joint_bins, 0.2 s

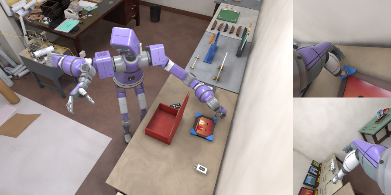R joints 43 111 13 138 -123 78 -19, 460 -349 454, 92 21 -35, 19 -98 -7, 96, tips 15 -12 123, 21 106 124, 4 106 125, -13 107 122. L joints 60 50 -17 71 16 -97 84, 500 564 35, 3 -4 -100, 5 -100 4, 42, tips 15 -18 125, 24 -75 125, 6 -75 125, -10 -40 66. Torso joints 438. Base. Camera 1137 -193 1269, -61 18 -77, 27 96 1

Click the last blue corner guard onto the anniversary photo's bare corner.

129 127 127 128 128 128 127 255 128 128 128 128 128 128 128 128 128 128 128 128 129 130 129 133 129 123 127 108 129 128 128 128 128 128 128 128 128 128 128 128 128 128 128 128
